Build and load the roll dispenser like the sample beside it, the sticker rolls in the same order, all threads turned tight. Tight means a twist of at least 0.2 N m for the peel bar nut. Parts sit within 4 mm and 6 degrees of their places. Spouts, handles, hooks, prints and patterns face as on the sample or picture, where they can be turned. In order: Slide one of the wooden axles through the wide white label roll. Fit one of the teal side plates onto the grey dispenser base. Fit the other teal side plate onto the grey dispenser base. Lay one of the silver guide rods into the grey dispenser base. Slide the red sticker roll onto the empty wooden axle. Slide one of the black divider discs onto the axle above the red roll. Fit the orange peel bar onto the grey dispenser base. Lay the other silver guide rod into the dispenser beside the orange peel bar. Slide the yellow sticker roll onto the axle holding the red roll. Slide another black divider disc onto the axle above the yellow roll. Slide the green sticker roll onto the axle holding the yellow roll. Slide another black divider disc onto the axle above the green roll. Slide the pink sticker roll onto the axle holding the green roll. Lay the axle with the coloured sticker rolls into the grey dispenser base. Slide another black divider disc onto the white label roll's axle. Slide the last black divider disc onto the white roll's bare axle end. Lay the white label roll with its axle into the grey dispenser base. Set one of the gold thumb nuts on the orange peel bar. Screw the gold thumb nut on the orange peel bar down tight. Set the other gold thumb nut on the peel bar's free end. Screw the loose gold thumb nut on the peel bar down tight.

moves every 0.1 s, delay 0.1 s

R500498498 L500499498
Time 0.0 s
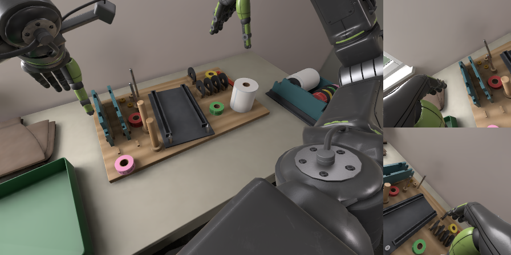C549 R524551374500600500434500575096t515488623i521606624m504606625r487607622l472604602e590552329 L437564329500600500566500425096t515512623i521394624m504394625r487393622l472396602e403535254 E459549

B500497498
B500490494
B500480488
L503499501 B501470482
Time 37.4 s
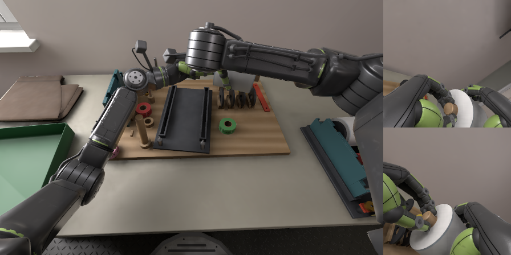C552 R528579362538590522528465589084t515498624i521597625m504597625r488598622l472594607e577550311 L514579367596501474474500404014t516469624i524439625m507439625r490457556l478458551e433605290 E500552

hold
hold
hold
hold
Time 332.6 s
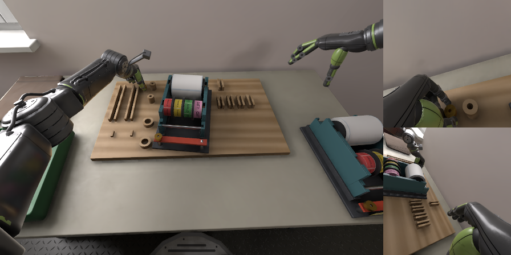C552 R587581367481598506431483570096t515488623i521606624m504607626r488607621l472604602e622554276 L446628409524597508530500405012t515474625i515437626m506457575r490460566l478461560e422571307 E500552

Lt501485496i502512497
Li502512496m500500497r500500497l501500497
Lm500500497r500500497l500500497
Lm500500497r500500497
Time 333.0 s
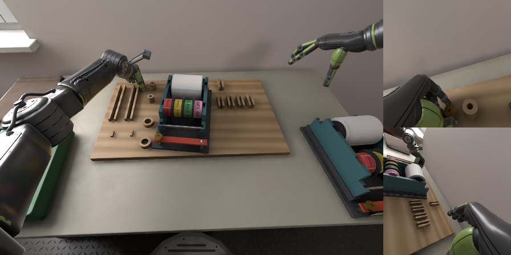C552 R587581367481598506431483570096t515488623i521606624m504607626r488607621l472604602e622554276 L446628409524597508530500405010t515472625i515438625m506457571r490460562l479461556e423571307 E500552

Lm500500497r500500497l500500498
Lm500500497r500500497l500499498
L499498499
L499492499m500500497r500499498l500499498
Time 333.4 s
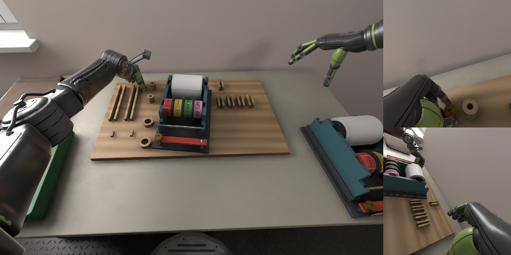C552 R587581367481598506431483570096t515488623i521606624m504607626r488607621l472604602e622554276 L446628409524597508530500405010t515472625i515438625m506456567r490460559l479460553e422571307 E500552

L500483498500500500500t500488497i501510497m500500497r500499498l500499498
L502475494500501500500t500492498i501507498
L505472488500503500500t501493499i501505499m500499499r499498500l500499500e482488496
L512473475500506500500m500499501l500500501
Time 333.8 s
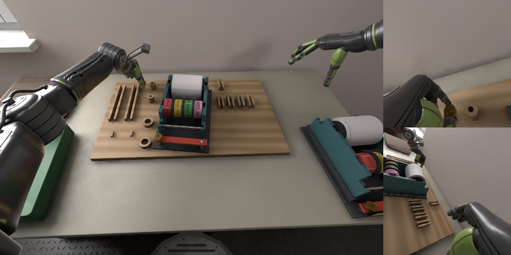C552 R587581367481598506431483570096t515488623i521606624m504607626r488607621l472604602e622554276 L447619406524597507528500404010t515472625i515437626m506456564r490459557l478459551e417568306 E500552

L519474463500509500500i501507498r499499501l500500502
L522476457500510499500m500500502r500500501
L523476456499511499500t500492498i501509498m500500501
L523477457499511500500t500490497i501509497m500500499r500500499l501500499
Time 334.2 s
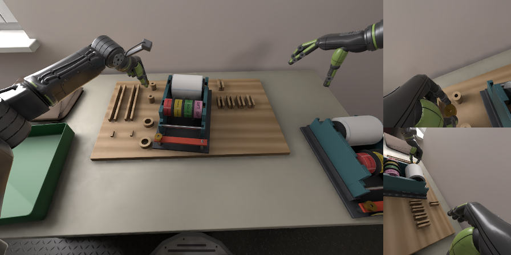C552 R587581367481598506431483570096t515488623i521606624m504607626r488607621l472604602e623554276 L456609390525597504514500401011t515472625i515437626m506456566r490458559l478459553e403566300 E500552

L523476458499511500500t500489497i501511497e483491490
L523475457499512499500t501489497i502512496m500500498r500499498l500500498e485488492
L523475457500512499500t501487497i502513496
L524477457500512500500
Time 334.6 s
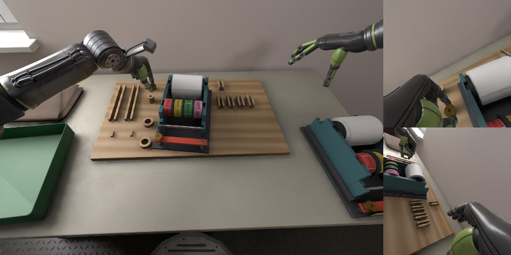C552 R587581367481598505431483570096t515488623i521606624m504607626r488607621l472604602e622553276 L465600374525597500500500400010t515472625i515438625m507456564r490458557l478459552e398562297 E500552

L526479457499512500500m500499499
L529486457499513499500r500500499l500499500
L532495459499515499500
L534507462499517500500
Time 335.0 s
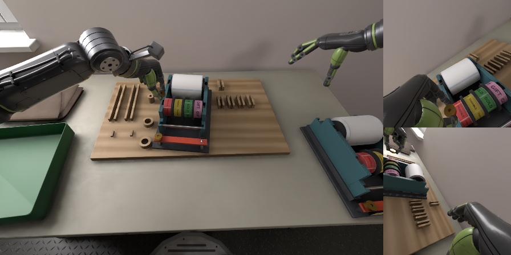C552 R587581367481598506431483570096t515488623i521606624m504607626r488607621l472604602e622554277 L479593353525597495479500402010t515472625i515438625m507455563r490457556l478458551e395560295 E500552

L536517466500518500500t501489497i501511497e512509507
L537524470500518500500t501493498i501507498e514512508
L536527473500517499500t501494499i501506499m500501502r500500501l501501501e516514508
L535528473499517499500r500501502l501501502
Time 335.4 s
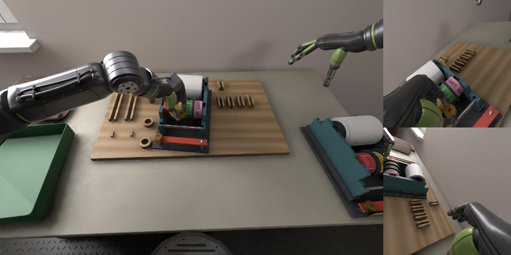C552 R587581367481598506431483570096t515488623i521606624m504607626r488607621l472604602e622554277 L493601341522597489456500410011t515472625i515437626m507455563r490457556l478458551e399564297 E500552

L533526475500516500500i501507498m500501503
L526521481500513500500r500501502
L517514486500509499500
L508505493500504499500t500493498
